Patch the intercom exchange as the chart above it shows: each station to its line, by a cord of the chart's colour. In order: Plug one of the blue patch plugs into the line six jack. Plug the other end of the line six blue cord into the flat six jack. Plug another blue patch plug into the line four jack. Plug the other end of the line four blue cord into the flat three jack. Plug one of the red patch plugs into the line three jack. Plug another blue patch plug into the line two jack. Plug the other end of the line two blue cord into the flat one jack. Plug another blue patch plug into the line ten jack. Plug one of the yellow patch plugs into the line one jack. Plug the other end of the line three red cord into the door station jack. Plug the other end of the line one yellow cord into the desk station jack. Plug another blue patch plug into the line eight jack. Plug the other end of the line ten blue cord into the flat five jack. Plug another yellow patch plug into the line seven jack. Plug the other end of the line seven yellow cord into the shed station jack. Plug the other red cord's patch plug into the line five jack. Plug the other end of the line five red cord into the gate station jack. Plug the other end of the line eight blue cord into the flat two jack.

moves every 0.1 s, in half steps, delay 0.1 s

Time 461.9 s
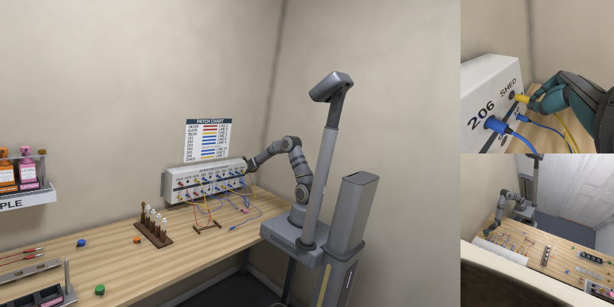C515 R545648675452571552574500568000t512530604i514544606m505537556e588570582

R471502522t503515495i503484493m500500498
R479502516t503517494i503482492m500500498
Rm500501498
R483502512i503482492
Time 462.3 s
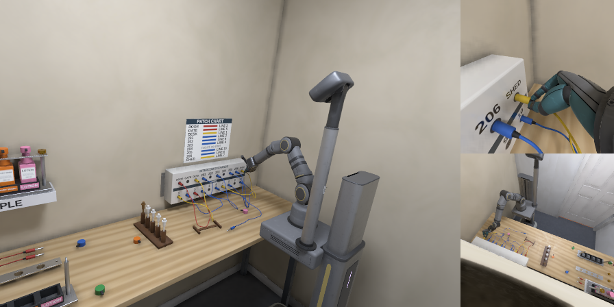C515 R543647677453571552574500567000t511530604i514544606m505537554e587572583

Rt503518493
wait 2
R492502503t503515494i503484493m500499501
R500502494t503505498i501496498m500499504
R503502491t502494500i500510500m500499507
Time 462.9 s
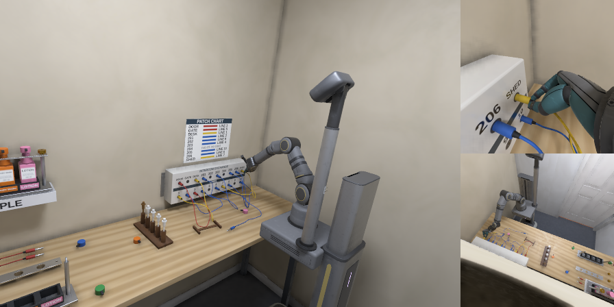C515 R543647677453571552574500567000t511530604i514544606m505538553e587572584

R503500491t501490501i499514500m500499507
R505492491t500489501i499514499m500500503
R512484490t500493500i499508499m500500502
R523478478500496500500t500498500i499502500m500500502
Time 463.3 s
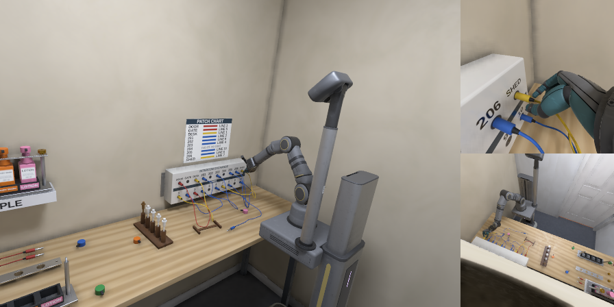C515 R543647676452571552573500568012t513522605i513556605m505536560e587571582

R534474466500492500500
R548474455501478501500
R558472447503462500500i500499500m500500501
R565476440505450491500
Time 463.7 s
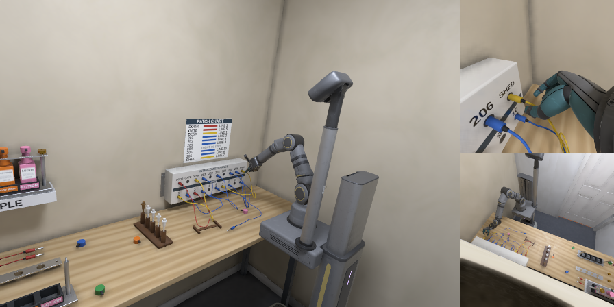C515 R547644671450570550570499571015t513520605i512559605m505536562e591566578

R569480436509444484500
R566488433518448478500
R560492436525454479500
R552496442528460485500
